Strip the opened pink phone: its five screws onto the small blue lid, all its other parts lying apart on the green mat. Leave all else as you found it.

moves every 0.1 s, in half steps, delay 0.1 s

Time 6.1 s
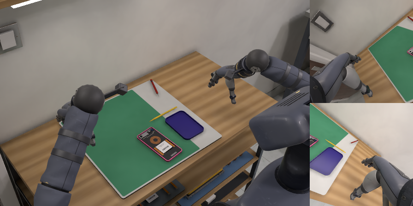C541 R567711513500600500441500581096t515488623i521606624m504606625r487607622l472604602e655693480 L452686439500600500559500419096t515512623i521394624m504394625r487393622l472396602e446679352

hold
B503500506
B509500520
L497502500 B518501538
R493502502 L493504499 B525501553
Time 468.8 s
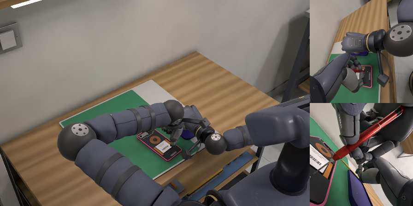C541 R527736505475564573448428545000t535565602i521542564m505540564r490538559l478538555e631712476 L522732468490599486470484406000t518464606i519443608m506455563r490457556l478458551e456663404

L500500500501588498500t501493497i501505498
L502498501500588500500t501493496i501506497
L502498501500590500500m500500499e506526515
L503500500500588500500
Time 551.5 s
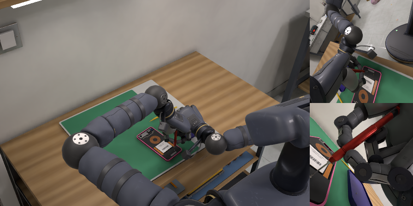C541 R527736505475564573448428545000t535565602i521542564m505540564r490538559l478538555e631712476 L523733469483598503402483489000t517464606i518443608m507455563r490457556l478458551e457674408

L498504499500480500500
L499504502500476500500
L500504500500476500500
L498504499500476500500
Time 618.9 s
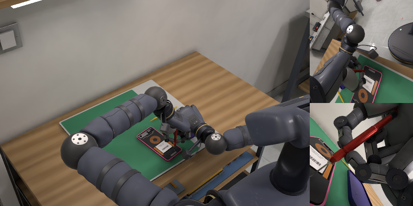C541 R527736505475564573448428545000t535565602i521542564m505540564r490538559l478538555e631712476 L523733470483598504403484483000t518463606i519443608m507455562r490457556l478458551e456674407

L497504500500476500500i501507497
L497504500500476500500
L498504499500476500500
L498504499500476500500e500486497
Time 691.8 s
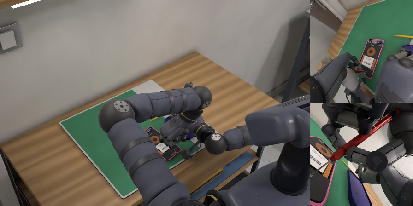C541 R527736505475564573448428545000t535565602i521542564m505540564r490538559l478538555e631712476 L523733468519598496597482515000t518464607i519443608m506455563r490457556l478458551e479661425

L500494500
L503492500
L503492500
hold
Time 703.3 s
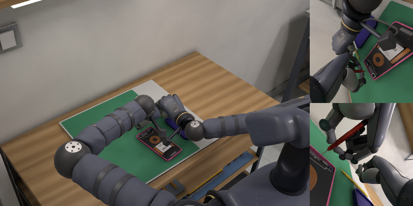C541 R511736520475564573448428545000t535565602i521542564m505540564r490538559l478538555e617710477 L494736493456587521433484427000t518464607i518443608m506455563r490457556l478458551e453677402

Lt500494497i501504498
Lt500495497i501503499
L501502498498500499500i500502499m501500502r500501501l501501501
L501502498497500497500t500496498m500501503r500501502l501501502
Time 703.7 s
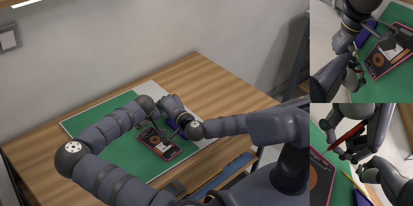C541 R511736520475564573448428545000t535565602i521542564m505540564r490538559l478538555e617710477 L494736493456587521433484427000t517464607i519443608m506455563r490457556l478458551e453677402

Lm500501504r500501503l501501503
L501502498498500499500i500502499m500501504r500501503
L501502498497498497500t500497498r500501503l500501502
Lm500501503e500496500
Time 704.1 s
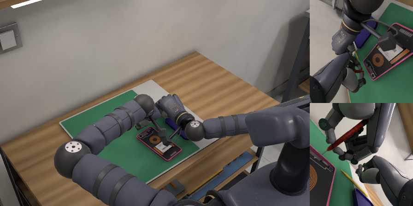C541 R511736520475564573448428545000t535565602i521542564m505540564r490538559l478538555e617710477 L494736493457588519433483427000t517464607i518443608m506456566r490458559l479460554e453677403

Lr500500502l500500502
R500500500 Li500501500m500501503
Ll501500501
hold
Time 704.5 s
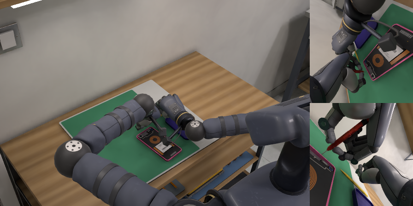C541 R511736520475564573448428545000t535565602i521542564m505540564r490538559l478538555e617710477 L494736492458589518434483427000t517464607i518443608m506456568r490459562l478460556e453676403

Lm500500503r500500501
Lt501497499
hold
hold
L500502500l500500501
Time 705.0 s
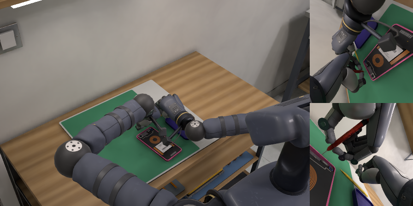C541 R511736520475564573448428545000t535565602i521542564m505540564r490538559l478538555e617710477 L494736492458589518434483427000t517464607i518443608m506456570r490459563l479460557e453676403

Lt501495497i501504498
Lt501492496i501506497m501500498r500500498l500500498
Li501506496m501500497r500500497
hold
Lm500500497r500500497l501499498
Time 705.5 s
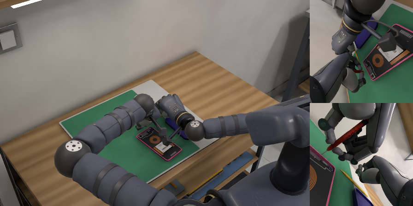C541 R511736520475564573448428545000t535565602i521542564m505540564r490538559l478538555e617710477 L494736492458589518434483427000t517464607i518443608m506456569r490459561l478460555e453676403

Li501506497m500500497l501499498
Lm500500497r500499497l500499498
hold
Lm500500497r500499498l500499498
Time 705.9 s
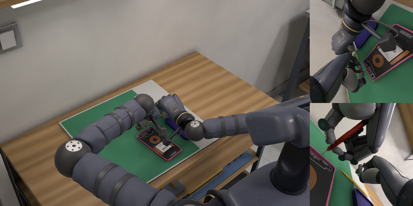C541 R511736520475564573448428545000t535565602i521542564m505540564r490538559l478538555e617710477 L494736492458589518434483427000t517464607i518443608m506455566r490459558l479459553e453676403

L500500500502502501500
hold
L499500502502500501500
L499498502
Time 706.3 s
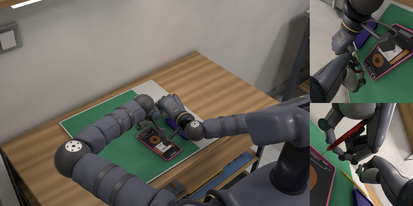C541 R511736520475564573448428545000t535565602i521542564m505540564r490538559l478538555e617710477 L494736492457588519433484428000t517464607i518443608m506455564r490458556l478458551e453676403

L500496500502500501500
L499492502500500500500
L497484503497500497500
L499478502492502494500
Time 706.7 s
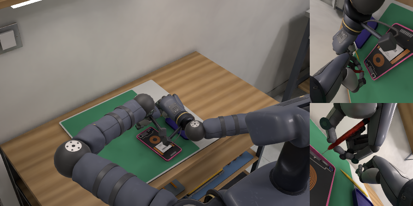C541 R511736520475564573448428545000t535565602i521542564m505540564r490538559l478538555e617710477 L494735493457588519433483427000t517464607i518443608m506455564r490458556l478458551e453676403

L502474501488504490500
L507478498485510490500
L513486490485522493500
L519494487485530493500i501505498r499499499
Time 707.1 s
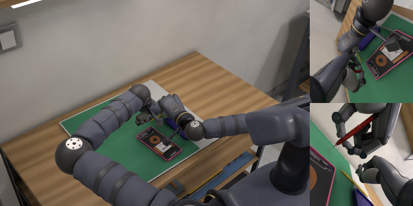C541 R511736520475564573448428545000t535565602i521542564m505540564r490538559l478538555e617710477 L495731492464592513428481433000t517464607i518443608m506455564r490458556l478458551e454674403

L523498485485532493500t501494496i501504498
L523498485485532493500e510500513
L523498485485534493500
L523498485485532493500
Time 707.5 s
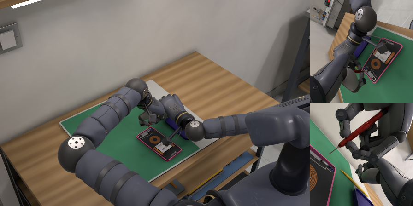C541 R511736520475564573448428545000t535565602i521542564m505540564r490538559l478538555e617710477 L500730489472595511413479455000t518464607i519443608m506455563r489457556l478458551e455675405

L521498484484532494500
L520500485484532494500
L521500487485530493500
L517500488488528495500
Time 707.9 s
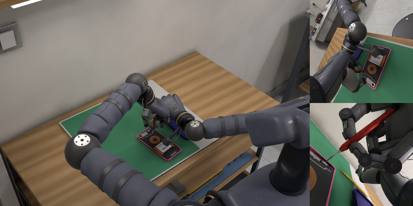C541 R511736520475564573448428545000t535565602i521542564m505540564r490538559l478538555e617710477 L505730485479597506404480480000t518464606i519443608m506455563r489457556l478458551e458677410

L509504492493530496500
L504506498496522499500
L502508501499504502500
L500506500500490500500
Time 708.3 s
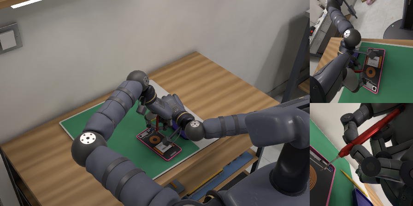C541 R511736520475564573448428545000t535565602i521542564m505540564r490538559l478538555e617710477 L507731484481598504402481499000t518464606i519443608m506455563r489457556l478458551e461679413

L500504497500486500500
L498502499500484500500e492494491
L500502500500484500500
L500502500500486500500
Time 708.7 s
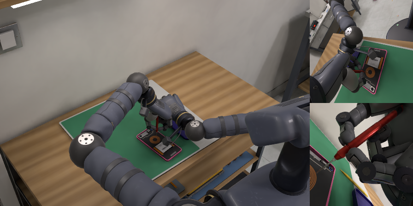C541 R511736520475564573448428545000t535565602i521542564m505540564r490538559l478538555e617710477 L507732484481598502403481488000t518464606i519443608m506455563r489457556l478458551e460679412

L500502500500488500500
L500500500500492500500
L500500500500496500500
hold
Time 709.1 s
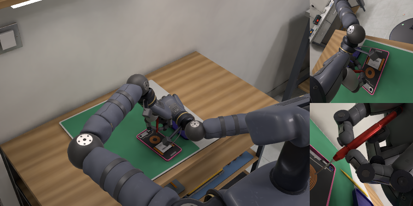C541 R511736520475564573448428545000t535565602i521542564m505540564r490538559l478538555e617710476 L507733484481598501404481481000t518464606i519443608m506455563r489457556l478458551e460679411

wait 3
L500500500500498500500
L500502500
L500504500498496499500
L500504500498494499500
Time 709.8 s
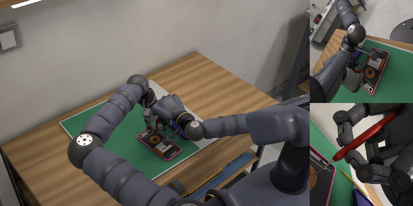C541 R511736520475564573448428545000t535565602i521542564m505540564r490538559l478538555e617710477 L507733484481598500404481480000t518464606i519443608m506455563r489457556l478458551e459679411

hold
L500502497500496500500
L501502498500494500500
L500500500500494500500
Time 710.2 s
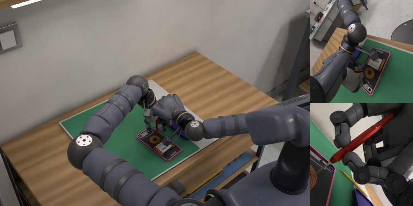C541 R511736520475564573448428545000t535565602i521542564m505540564r490538559l478538555e617710477 L507734484481598499405482476000t518464606i519443608m506455563r489457556l478458551e459679411

L500500500
L500502500500498500500
hold
hold
